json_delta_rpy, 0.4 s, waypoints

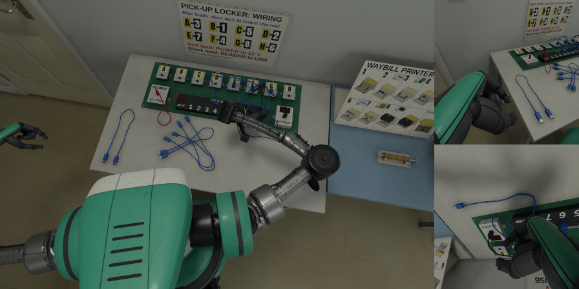R 440 -404 171, 28 -94 -20, -2 20 -98, 12, tips 15 27 125, 15 66 125, 7 43 74, -10 41 66, -22 39 59. L 424 431 215, -19 -58 -79, -92 38 -5, 9, tips 15 -29 124, 15 -64 126, 7 -43 74, -10 -40 66, -21 -39 59. Base. Camera 43 -156 1061, 32 -4 -95, -14 -99 0

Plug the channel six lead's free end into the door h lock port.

{"right": {"position": {"x": -24.0, "y": -34.8, "z": -1.8}, "rotation": {"roll": 9.4, "pitch": -19.4, "yaw": -26.9}, "thumb": {"thumb_x": -0.1, "thumb_y": 0.1, "thumb_z": 0.0}, "index": {"index_x": -0.1, "index_y": -0.2, "index_z": 0.0}, "middle": {"middle_x": 0.0, "middle_y": 0.1, "middle_z": 0.2}, "ring": {"ring_x": -0.1, "ring_y": 0.0, "ring_z": -0.6}, "little": {"little_x": 0.2, "little_y": 0.1, "little_z": 0.0}}, "left": {"position": {"x": 0.0, "y": -0.2, "z": 0.0}, "thumb": {"thumb_x": 0.0, "thumb_y": 0.3, "thumb_z": 0.0}, "index": {"index_x": 0.6, "index_y": -0.6, "index_z": 0.0}, "middle": {"middle_x": 0.2, "middle_y": -0.2, "middle_z": -0.3}, "ring": {"ring_x": 0.0, "ring_y": 0.0, "ring_z": 0.1}, "little": {"little_x": 0.7, "little_y": 0.2, "little_z": -0.4}}, "base": {"forward": 0.0, "left": 0.1, "turn_left": 0.0}}
